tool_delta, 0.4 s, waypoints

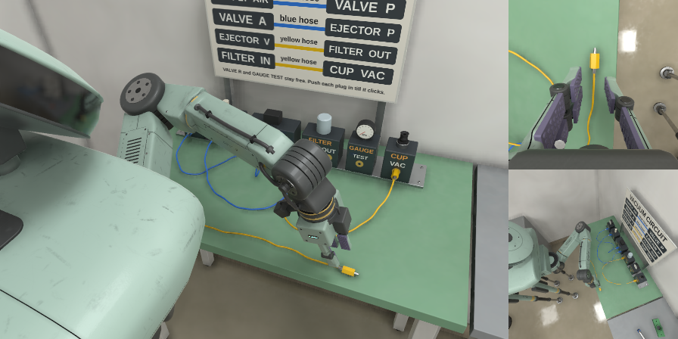R 118 621 482, 29 95 12, -40 23 -89, 29. Base. Camera 699, -4 65 76, 100 6 0

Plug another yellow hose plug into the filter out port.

R501498561473480499500 B500500500
